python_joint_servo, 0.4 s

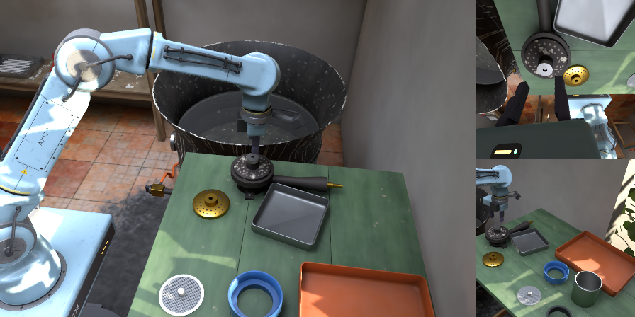R joints -45 35 -28 77 -9 86 160, 559 272 143, 0 -1 -100, 20 -98 1, 44. Torso joints 477. Camera 613 -446 759, -10 73 -67, 99 13 0
arm.servo_j([-0.794, 0.612, -0.494, 1.345, -0.156, 1.497, 2.791])
arm.gripper.move(0.044)
torso.move(0.477)

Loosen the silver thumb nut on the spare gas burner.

arm.servo_j([-0.789, 0.637, -0.469, 1.415, -0.097, 1.376, 2.765])
